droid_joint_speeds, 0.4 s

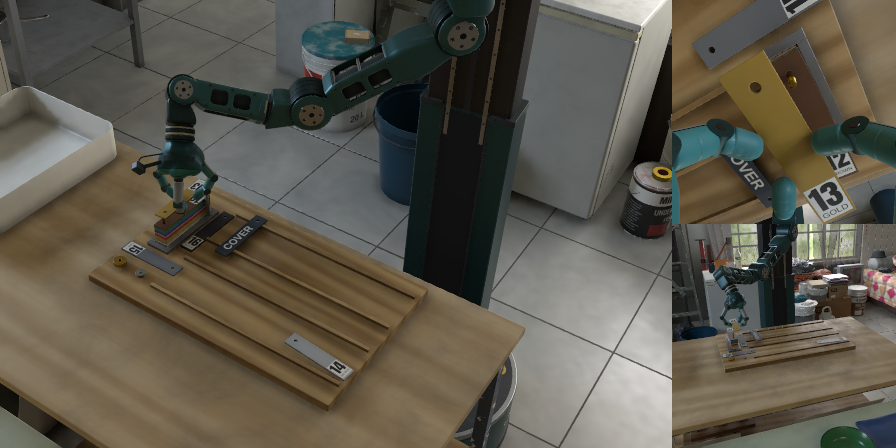R joints 57 53 53 40 -97 106, 446 -433 122, -1 0 -100, -91 -43 0, 38, tips 0 -26 136, 27 15 137, -22 13 135. Torso joints 701. Base. Camera 1661 518 1326, -69 -34 -64, -46 89 3

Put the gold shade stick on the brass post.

[0.07, 0.07, -0.19, 0.00, 0.05, -0.13, 0.84, 0.000, 0.000, 0.000, 0.000, 0.000, 0.000, 0.000, 0.000, 0.000, 0.000, 0.000, 0.000, 0.000]
